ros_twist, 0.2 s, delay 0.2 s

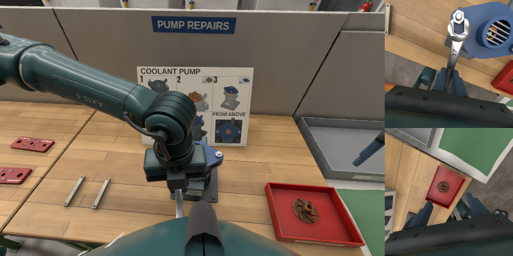R 294 -368 234, -1 0 -100, -80 -60 1, 80. L 287 45 164, -1 1 -100, 15 -99 -1, 17. Base. Head 3 45. Camera 110 4 530, 71 4 -70, 5 -100 0

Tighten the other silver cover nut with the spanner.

right_twist: {linear: {x: 0.000, y: 0.000, z: 0.000}, angular: {x: 0.00, y: 0.00, z: 0.00}}
right_gripper: {position: 0.080}
left_twist: {linear: {x: 0.026, y: 0.015, z: 0.003}, angular: {x: 0.02, y: 0.01, z: 0.03}}
left_gripper: {position: 0.001}
cmd_vel: {linear: {x: 0.000, y: 0.000}, angular: {z: 0.00}}
head: {pan: 0.00, tilt: 0.00}
